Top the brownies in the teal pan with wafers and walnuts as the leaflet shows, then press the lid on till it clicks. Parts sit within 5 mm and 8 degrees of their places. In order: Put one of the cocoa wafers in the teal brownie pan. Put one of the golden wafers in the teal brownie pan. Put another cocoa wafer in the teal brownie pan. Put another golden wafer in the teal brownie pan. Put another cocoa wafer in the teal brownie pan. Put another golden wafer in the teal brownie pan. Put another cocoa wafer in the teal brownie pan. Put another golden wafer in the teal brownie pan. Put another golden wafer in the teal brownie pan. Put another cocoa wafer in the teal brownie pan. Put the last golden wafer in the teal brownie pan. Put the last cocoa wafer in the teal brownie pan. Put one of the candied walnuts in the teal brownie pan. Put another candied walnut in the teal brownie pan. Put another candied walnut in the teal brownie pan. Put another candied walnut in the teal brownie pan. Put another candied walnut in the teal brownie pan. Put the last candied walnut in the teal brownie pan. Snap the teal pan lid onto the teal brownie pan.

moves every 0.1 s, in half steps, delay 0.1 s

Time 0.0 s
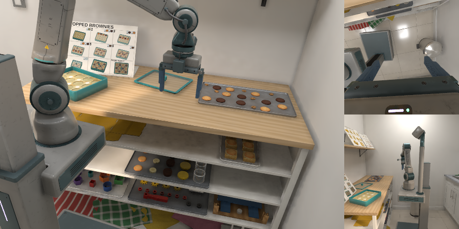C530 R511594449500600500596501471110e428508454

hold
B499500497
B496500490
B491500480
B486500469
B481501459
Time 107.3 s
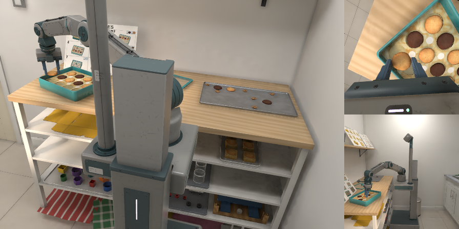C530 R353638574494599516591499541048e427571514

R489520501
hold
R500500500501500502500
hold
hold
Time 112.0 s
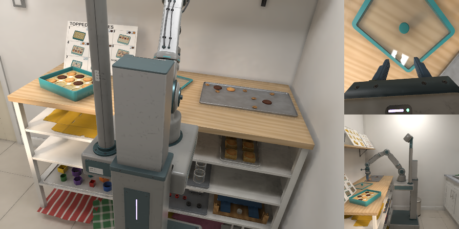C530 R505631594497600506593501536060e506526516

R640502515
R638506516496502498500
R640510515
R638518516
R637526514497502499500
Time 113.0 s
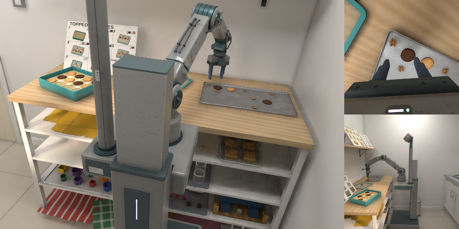C530 R571644601499600500594501533060e538553529

R511544503501500497500
R502524499
hold
R500500500
hold
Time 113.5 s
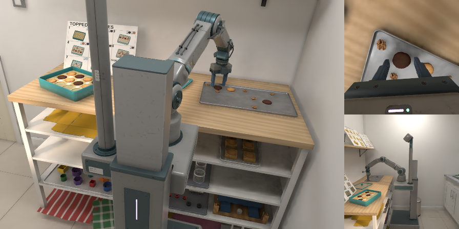C530 R574651601500600500594500533060e539556530

hold
R499506498
R500514496
R501516497498500501500
R502512499
R500506500
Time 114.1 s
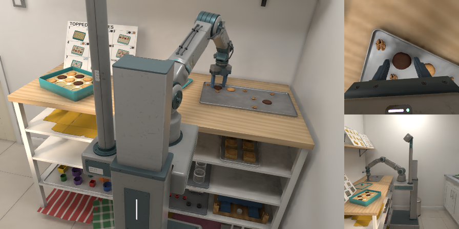C530 R574654601500600500594500533060e540557531

hold
hold
R500500500500500500483
hold
hold
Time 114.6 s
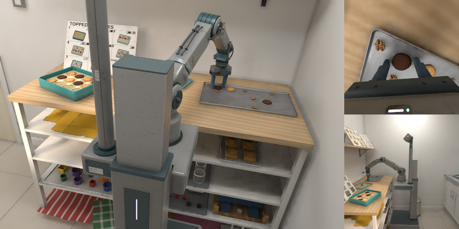C530 R574654601500600500594500533048e540557531

hold
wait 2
R500476500
R495452498
R475426496
R449416492
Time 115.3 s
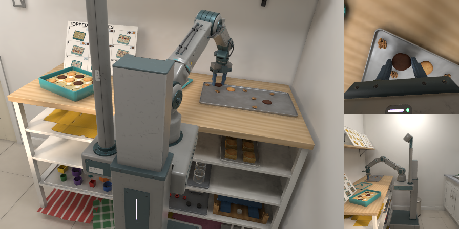C530 R573648601500600500594500533047e539555530

R415420488
R388436485
R370456482
R365470480
R364480478
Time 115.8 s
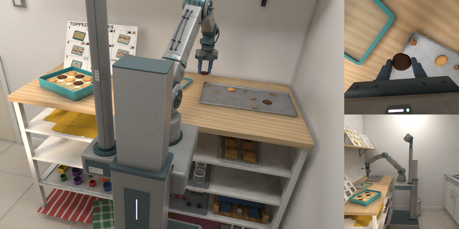C530 R548632597500600500594500533047e526538523

R362488479
R362494479
R362498479
R362498479
R361500478
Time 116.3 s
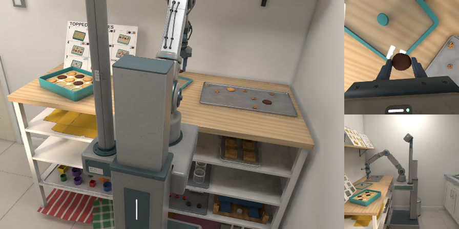C530 R509630591500600500594500533047e506527516

R361500478
R361500478500502500500
R362498479
R362500479
R362500479
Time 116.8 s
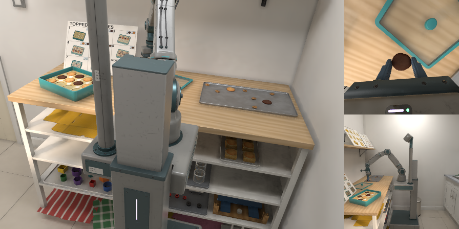C530 R474630586500600500595500532047e491525514

R362500479
R362500479
R362500479
R361500478
R361500478
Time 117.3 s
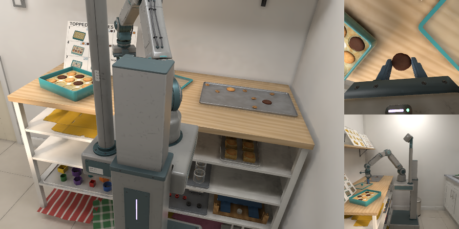C530 R443630581501600500595500532047e479527514

R362500479
R364502478
R364502478
R362502479
R362502479
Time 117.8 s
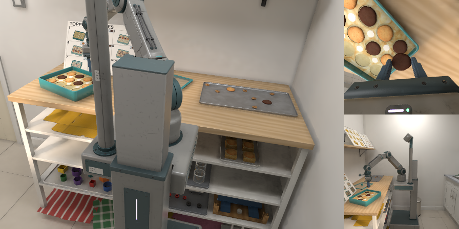C530 R407630575501600500595499532047e462535516

R364506478
R369512480
R376518480
R396526483
R419530486
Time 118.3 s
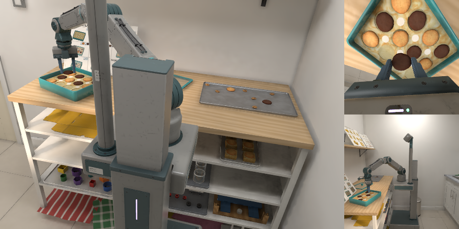C530 R372634570501600500595499532047e438556516

R450534494
R476532498
R493520499
hold
R500500500
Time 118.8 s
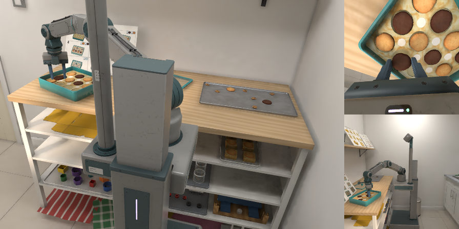C530 R365640569500600500595500532047e433564517

R500500500
hold
R502502499
R502514496
R503526494
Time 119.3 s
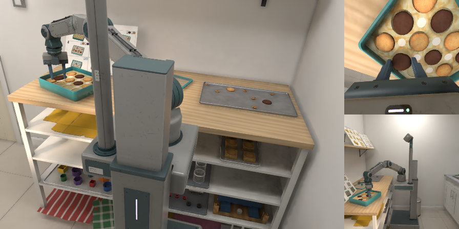C530 R365640569500600500595500532047e433564517

R502532495
R501526497
R500520500
R500512500
R500506500
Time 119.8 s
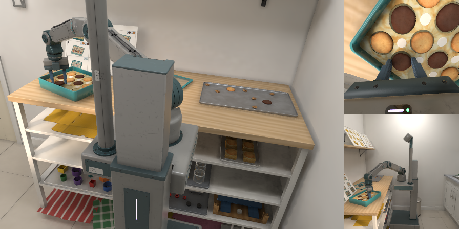C530 R365647568500600500595500532047e432566517

R500500500500500500514
R500500500500500500506
hold
hold
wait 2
R502478499
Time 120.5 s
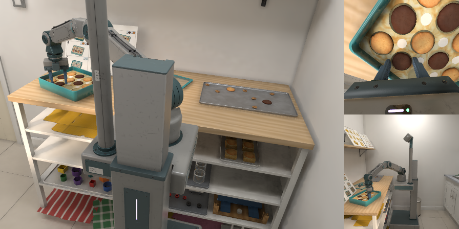C530 R365647568500600500595500532053e432566517

R505456502
R527434503
R557432507
R592442512
R618462518500500500506
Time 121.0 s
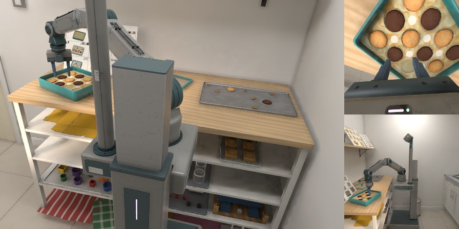C530 R372635569500600500595500533053e437557516

R633478519
R634486518
R636492517
R636496517
R636498517
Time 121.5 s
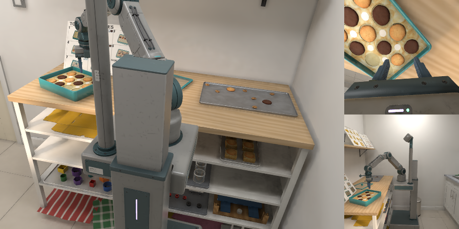C530 R406630574500600501595500533059e457537515

R634498518
R634498518
R635500520
R636500517
R634500518
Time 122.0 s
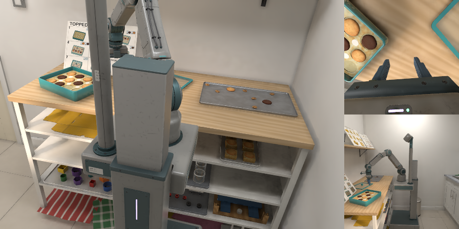C530 R443630579500600500595500533059e478526513

R634500518
R634500518500498500500
R636500517
R636500517500500500500
R634500518
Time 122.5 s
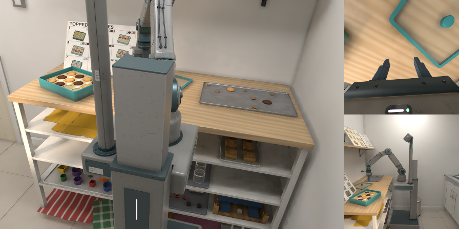C530 R474630583499600500594500533059e491523512

R634502518e547504506
R636502517
R636500517
R637500519
R634500518
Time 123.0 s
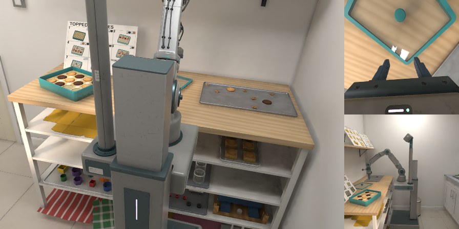C530 R508631587499600500594501533059e504525514

R634502518
R634502518
R636502517
R636504517
R636506517
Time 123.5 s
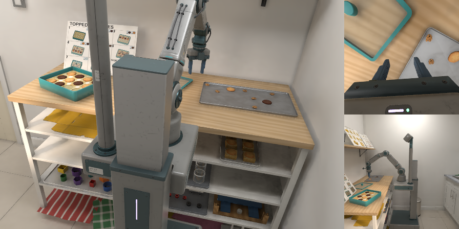C530 R546631592499600500594501533059e522533519

R633512516
R632518517
R629528517
R622540516
R606552513
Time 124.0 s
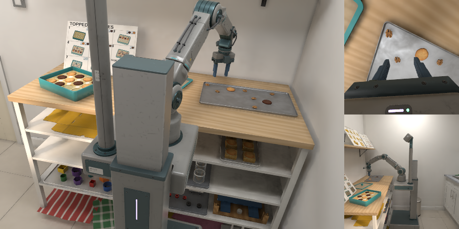C530 R579637597499600500594501533059e540549525

R578560511
R550564506
R525556504
R510542501
R501522502
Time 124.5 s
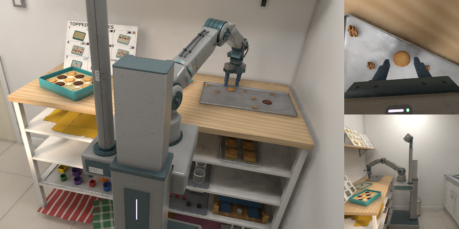C530 R592651598499600500594501533059e548563529

hold
R500500500
hold
R499500498
R500502496
R501504493499500498500
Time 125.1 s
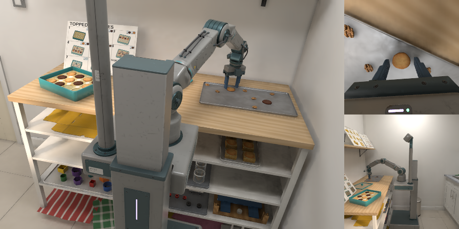C530 R592652598499600500594501533059e548563529

R501508493
R499510498
R500510500
R500508500
R500504500
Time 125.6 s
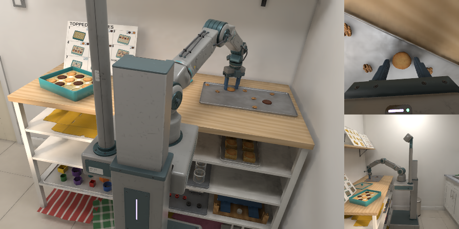C530 R592654597500600500594500533059e548563529

hold
R500500500500500500484
hold
hold
R500500500
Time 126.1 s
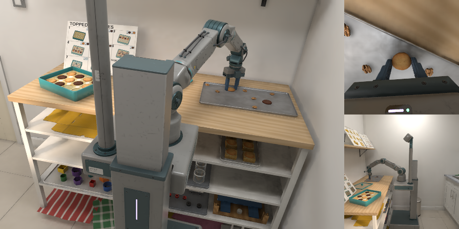C530 R592654597500600500594500533048e548564529

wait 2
R500478500
R495454498
R477428497
R454420492
R421422487
R395434481
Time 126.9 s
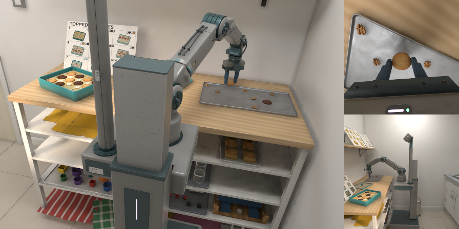C530 R587642597500600500594500533048e544555526

R378452480500502500500
R373468478
R369480475
R367486476
R367492476498502501500
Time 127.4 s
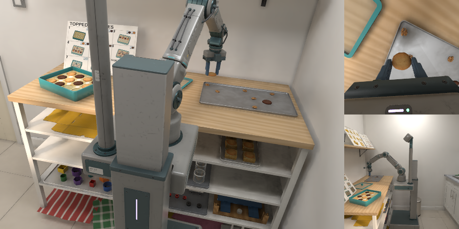C530 R554631590501600500595499532048e524532517

R367496476
R367498476
R367498476501502502500
R367500476
R367500476
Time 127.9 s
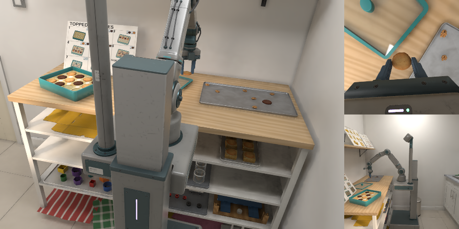C530 R520630584500600501595499530048e508523511

R364500476498502501500
R365500477
R367500476
R367500476
R366500475500502500500
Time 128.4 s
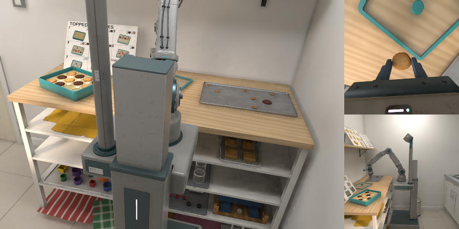C530 R486630578500600500596500529048e495521508

R364500476
R367500477501502502500
R367500476
R367500476
R367500476500502500500
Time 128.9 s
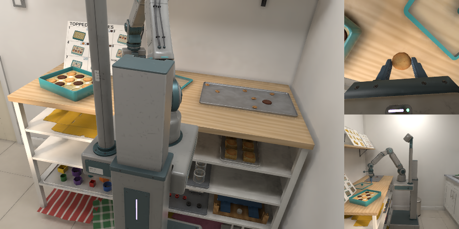C530 R456630573500600501596500528048e484521507

R367500476
R367500476
R366502475
R367502476499502503500
R369504476
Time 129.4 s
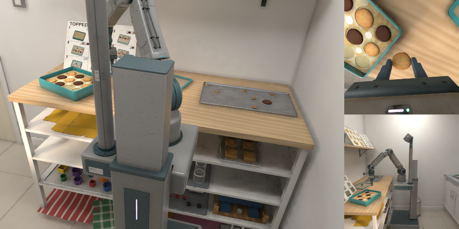C530 R418630566501600500596499527048e465528509

R369506475500502500500
R374512477
R384518478
R405524483501502502500
R426530487
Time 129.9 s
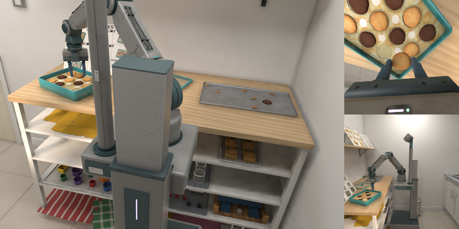C530 R387633560501600500597499526048e447540510

R454534492
R475532496
R493520499
hold
hold
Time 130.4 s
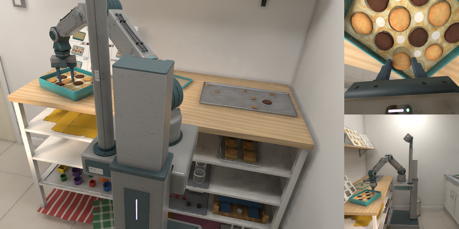C530 R378640559500600501597500525048e442546511

R500498500
hold
R499502503
R498506505498500501500
R500514504
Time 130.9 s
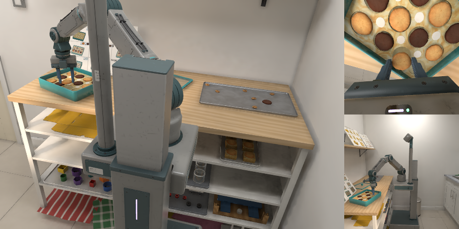C530 R378640559500600501597500525048e442546511

R501522502
R502526499
R500524500
R500518500
R500512500
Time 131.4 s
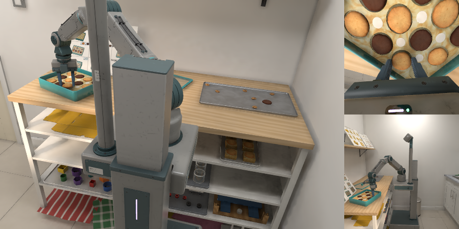C530 R378646560500600500597500525048e441549513

hold
R500502500500500500514
R500500500500500500506
hold
hold
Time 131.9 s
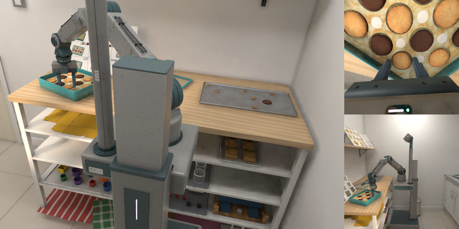C530 R378647560500600500597500525054e441549513

R502500499
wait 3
R500476500
R504452500
R531432501
R565432502500500500506
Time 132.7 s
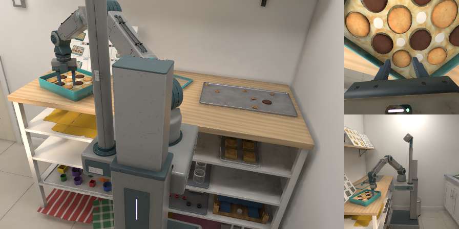C530 R379641560500600500597500525054e444544512

R603444504500498500500
R627462501
R639480502
R642488502499498498500
R642494502499496498500
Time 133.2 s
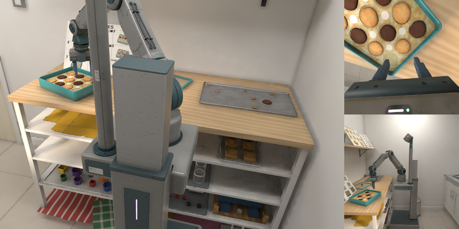C530 R407631560499600500597501526060e464527507

R642496502500496500500
R643498504
R644498503499498498500
R643498501499498498500
R642500502499496498500
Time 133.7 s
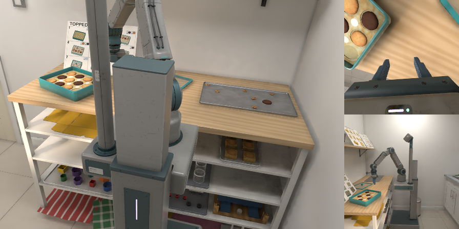C530 R443630561500600500596500529060e482518501

R642500502
R643500504500498500500
R642498502502498499500
R643500501
R643500501499496498500
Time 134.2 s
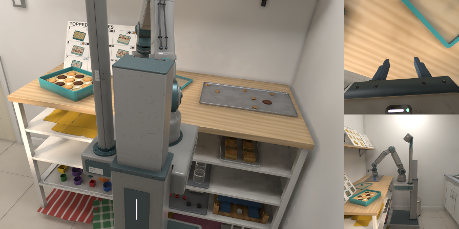C530 R476630562499600500595501531060e493515497

R643500504
R642500502
R643500501501498497500
R643500501
R642500502500496500500
